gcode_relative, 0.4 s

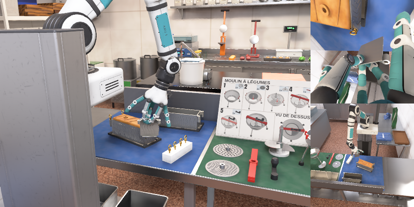R 410 -69 151, -19 35 -92, -92 -40 3, 0, tips 0 -5 146, 100 -33 140, 6 7 146, -6 7 146, -90 -29 145. Base. Camera -588 -529 552, 88 37 -29, 38 -92 -2

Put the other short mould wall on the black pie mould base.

G91 G1 X30.2 Y-5.8 Z24.4 A-2.1 B-12.1 C23.7 S23.0
